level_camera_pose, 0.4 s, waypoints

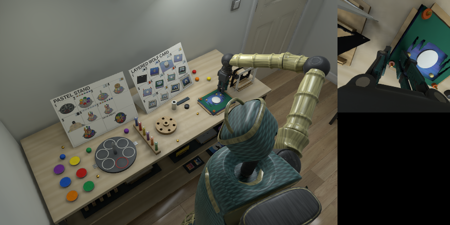R 364 1220 1264, 0 100 -1, -64 -1 -77, 25. Base. Camera 1257, 0 76 65, 100 0 0
R591805566500600499436499423025 B500500500

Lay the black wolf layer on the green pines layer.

R591803566500600501435500424031
